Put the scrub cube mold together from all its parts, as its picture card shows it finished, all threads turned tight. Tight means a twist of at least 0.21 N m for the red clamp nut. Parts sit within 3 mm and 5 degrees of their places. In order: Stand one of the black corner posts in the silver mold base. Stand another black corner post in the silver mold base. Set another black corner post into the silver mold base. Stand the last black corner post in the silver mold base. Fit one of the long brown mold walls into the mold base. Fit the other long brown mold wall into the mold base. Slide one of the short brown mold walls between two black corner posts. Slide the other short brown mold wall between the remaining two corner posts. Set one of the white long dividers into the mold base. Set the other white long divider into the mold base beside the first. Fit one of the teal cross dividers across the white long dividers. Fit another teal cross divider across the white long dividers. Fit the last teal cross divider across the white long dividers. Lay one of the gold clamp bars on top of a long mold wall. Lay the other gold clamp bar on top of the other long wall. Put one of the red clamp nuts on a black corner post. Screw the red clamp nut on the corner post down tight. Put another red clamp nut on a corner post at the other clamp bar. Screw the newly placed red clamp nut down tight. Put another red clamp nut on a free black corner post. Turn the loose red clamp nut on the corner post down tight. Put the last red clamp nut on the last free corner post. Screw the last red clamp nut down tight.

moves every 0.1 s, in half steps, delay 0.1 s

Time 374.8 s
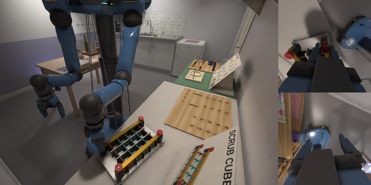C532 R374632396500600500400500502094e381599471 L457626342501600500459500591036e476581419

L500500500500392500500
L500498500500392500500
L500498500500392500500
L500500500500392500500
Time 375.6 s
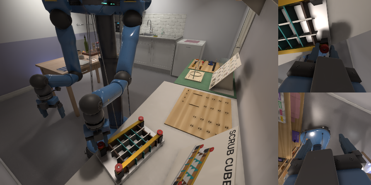C532 R374632396500600500400500502094e381599471 L457626342501600500413501451036e476581418

L499500502499392502500
L500498500500396500500
L500500500500418500500
L500500500500446500500
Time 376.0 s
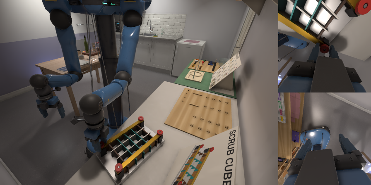C532 R374632396500600500400500502094e381599471 L457626342500600500475500403036e476581418

L500500500500472500500
L500498500
hold
L500500500498500499464
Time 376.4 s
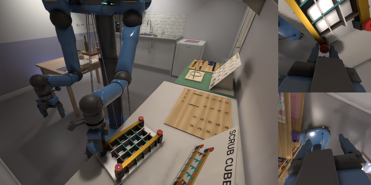C532 R374632396500600500400500502094e381599471 L457627342500600500501500400036e476581418

hold
hold
hold
hold
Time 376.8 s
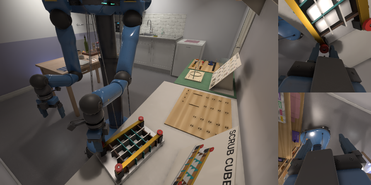C532 R374632396500600500400500502094e381599471 L457627342501600500501500400029e476581419

hold
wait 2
L500498500500546500500
L500498500502592501500
L500500500502608501500
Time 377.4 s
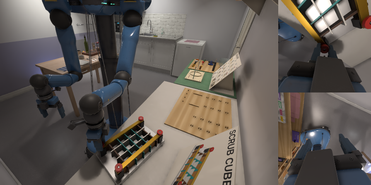C532 R374632396500600500400500502094e381599471 L457627342501600499487500401028e476581419

L500500500500608500500
L500500500501608498500
L500500500501608498500
L500500500501608498500
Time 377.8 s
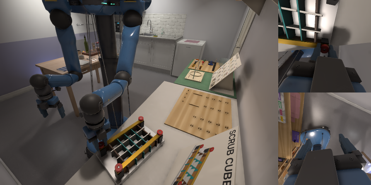C532 R374632396500600500400500502094e381599471 L457627342500600499419500442028e476581419

L500500500501608498500
L500500500501608498500
L500500500501608498500
L500500500501608498500
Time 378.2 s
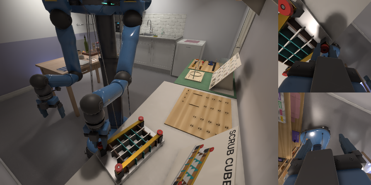C532 R374632396500600500400500502094e381599471 L457627342500600500402500520028e476581419

L500500500501608498500
L500500500501610498500
L500500500499610498500
L500500500499608498500
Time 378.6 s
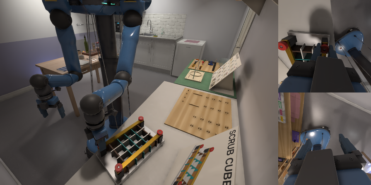C532 R374632396500600500400500502094e381599471 L457627342500600500449500586028e476581418

L500500500499608498500
L500500500501608498500
L500500500500608500500
L500500500500608500500
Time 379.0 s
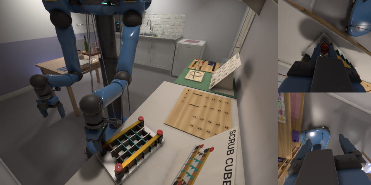C532 R374632396500600500400500502094e381599471 L457627342500600500528500596028e476581418

L500500500500608500500
L500500500500608500500
L499500502500604500500
L499500502500582500500
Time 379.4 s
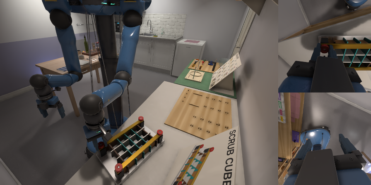C532 R374632396500600500400500502094e381599471 L457627342500600500590500544028e476581418

L499500502500556500510
L499500502500528500508
hold
hold
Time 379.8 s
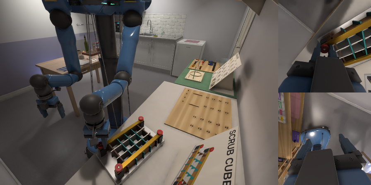C532 R374632396500600500400500502094e381599471 L457627342500600500600500501028e476581419

hold
L500498500
L501498498500492500500
L501498498500454500500
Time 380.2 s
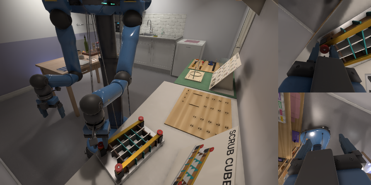C532 R374632396500600500400500502094e381599471 L457627342500600500600500501036e476581419

L500500500500414500500
L500500500500396500500
L500500500498392499500
L500498500498392499500
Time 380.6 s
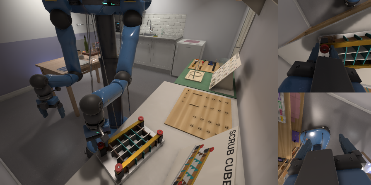C532 R374632396500600500400500502094e381599471 L457627342500600500585500552036e476581418

L499498502500392500500
L501500502500392500500
L500500500500392500500
L500500500500392500500
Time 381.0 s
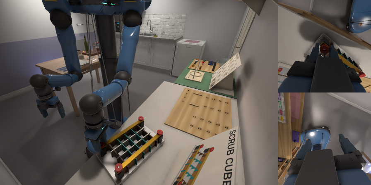C532 R374632396500600500400500502094e381599471 L457627342501600500519500598036e476581419

L500498500499392502500
L500498500499392502500
L500500500500392500500
L500500500500392500500
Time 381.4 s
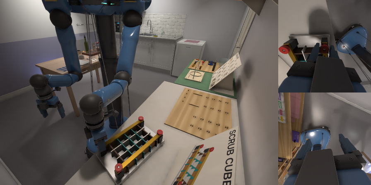C532 R374632396500600500400500502094e381599471 L457627342500600500441500581036e476581419

L500500500500392500500
L500500500500392500500
L500498500500392500500
L500498500498392499500
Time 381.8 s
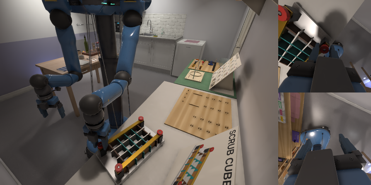C532 R374632396500600500400500502094e381599471 L457627342501600500401501511036e476581418

L500500500498392499500
L499500502499392502500
L501498502499392502500
L502500501500392500500
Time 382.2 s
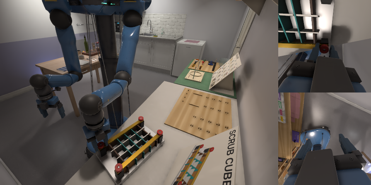C532 R374632396500600500400500502094e381599471 L457627342500600500424500435036e476581419

L500500500500396500500
L500500500500418500500
L500498500500446500500
L500498500498472499500
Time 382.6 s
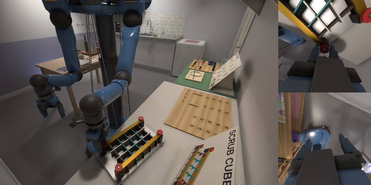C532 R374632396500600500400500502094e381599471 L457627342500600500488500401036e476581418

hold
hold
L500500500500500500464
hold
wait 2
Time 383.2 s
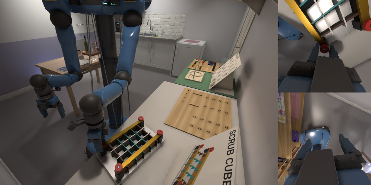C532 R374632396500600500400500502094e381599471 L457627342501600499501499400036e476581419

hold
hold
hold
hold
L500500500500546500500
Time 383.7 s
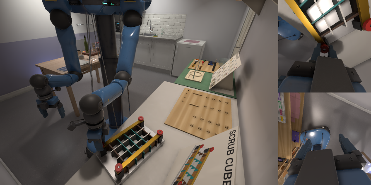C532 R374632396500600500400500502094e381599471 L457627342501600500501500400028e476581419

L500500500500592500500
L500500500502608501500
L500500500502608501500
L500500500501608498500
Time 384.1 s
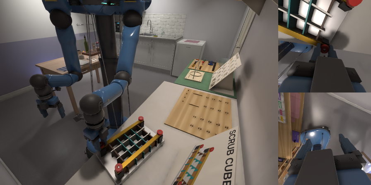C532 R374632396500600500400500502094e381599471 L457627342500600499448500414028e476581419

L500500500501608498500
L500500500502608499500
L500500500502608499500
L500500500501608498500
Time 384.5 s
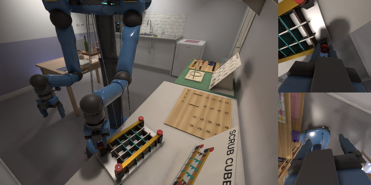C532 R374632396500600500400500502094e381599471 L457627342500600500401500490028e476581419

L500500500501608498500
L500500500501608498500
L500500500501608498500
L500500500501608498500
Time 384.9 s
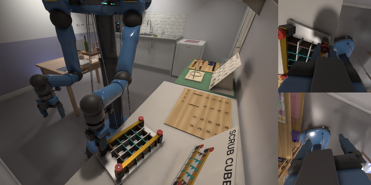C532 R374632396500600500400500502094e381599471 L457627342500600500425500566028e476581419

L500500500499608498500
L500500500499610498500
L500500500501608498500
L500500500500608500500
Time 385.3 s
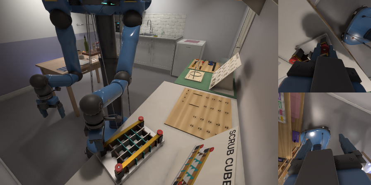C532 R374632396500600500400500502094e381599471 L457627342500600500498500600028e476581418

L500500500500608500500
L500500500500608500500
L500500500500608500500
L500500500500608500500
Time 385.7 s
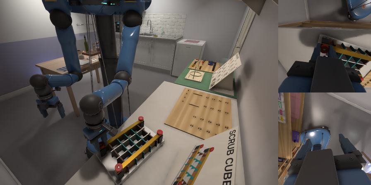C532 R374632396500600500400500502094e381599471 L457627342500600500564500577028e476581418

L500500500500604500500
L500500500500582500500
L500500500500556500510
L500500500500528500508
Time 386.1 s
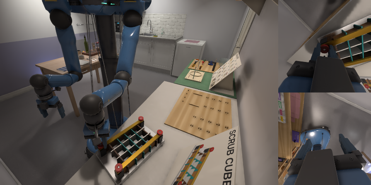C532 R374632396500600500400500502094e381599471 L457627342500600500599500513028e476581419

hold
hold
L500500500500492500500
L500500500500454500500
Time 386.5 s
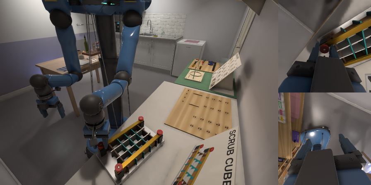C532 R374632396500600500400500502094e381599471 L457627342500600500600500502036e476581419

L500498500500414500500
L499498502500396500500
L499500502500394500500
L500500500500392500500
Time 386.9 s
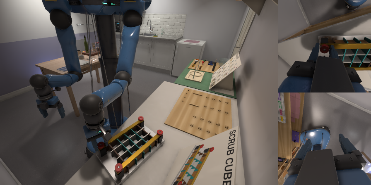C532 R374632396500600500400500502094e381599471 L457627342500600500579500561036e476581419

L500500500500390500500
L500498500498392499500
L500500500500392500500
L502500501500392500500
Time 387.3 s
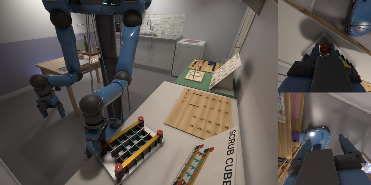C532 R374632396500600500400500502094e381599471 L457627342500600499509501600036e476581419

L502500501500392500500
L499498502500392500500
L500498500500392500500
L500500500500392500500
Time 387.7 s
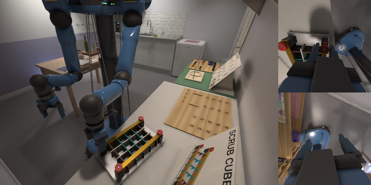C532 R374632396500600500400500502094e381599471 L457627342501600500433500574036e476581419

L500500500500392500500
L500500500498392499500
L500498500498392499500
L500498500499392502500
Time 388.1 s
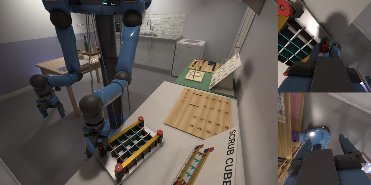C532 R374632396500600500400500502094e381599471 L457627342501600500401501511036e476581419

L500500500499392502500
L500500500500392500500
L499500502500392500500
L500498500498392499500
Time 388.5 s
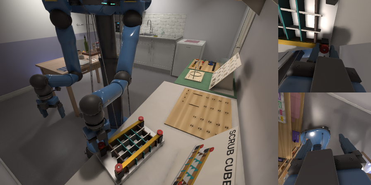C532 R374632396500600500400500502094e381599471 L457627342501600500431500427036e476581418

L500500500498396499500
L500500500499418502500
L499500502499446502500
L502498501500472500500
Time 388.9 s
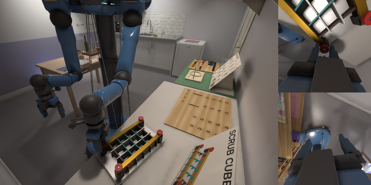C532 R374632396500600500400500502094e381599471 L457627342500600500493500400036e476581419

L500500500
L500500500
L499500502500500500464
hold
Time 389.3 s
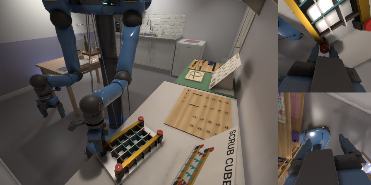C532 R374632396500600500400500502094e381599471 L457627342500600500501500400036e476581419

L500498500
hold
hold
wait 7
L500496500500542500500
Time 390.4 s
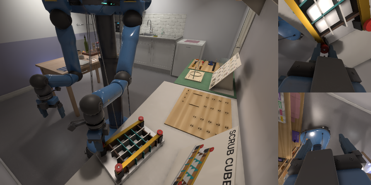C532 R374632396500600500400500502094e381599471 L457627342500600500501500400028e476581419

L500498500500584500500
L500498500500598500500
L500498500500598500500
L500498500501598498500
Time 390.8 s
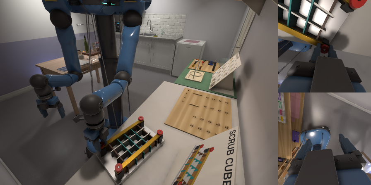C532 R374632396500600500400500502094e381599471 L457627342500600500445500417028e476581419

L500498500501598498500
L500498500501598498500
L500498500501598498500
L500498500501600498500
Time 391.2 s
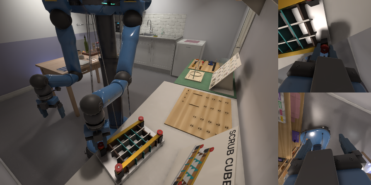C532 R374632396500600500400500502094e381599471 L457627342500600499406500467028e476581419

L500498500501600498500
L500498500501598498500
L500498500501598498500
L500498500501598498500
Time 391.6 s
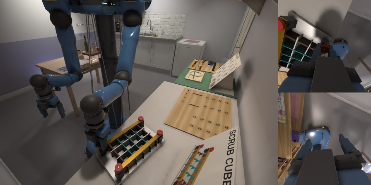C532 R374632396500600500400500502094e381599471 L457627342500600500413500549028e476581419

L500498500501598498500
L500498500501598498500
L500498500499598498500
L500498500499598498500
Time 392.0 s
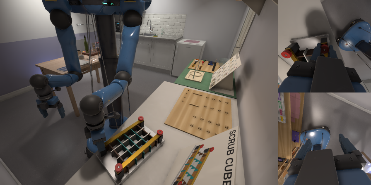C532 R374632396500600500400500502094e381599471 L457627342500600500470500595028e476581418

L500498500500596500500
L500498500500584500500
L500498500500570500500
L500498500500558500500
